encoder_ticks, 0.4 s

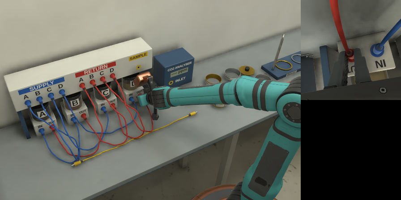R joints -30 -9 132 -69 19 82, 614 244 42, 79 11 -61, -13 99 0, 12. Camera -466 633 1056, 69 -28 -67, -37 -93 1
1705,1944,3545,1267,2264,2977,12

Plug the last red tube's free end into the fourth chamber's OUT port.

1710,1953,3541,1221,2256,3019,0
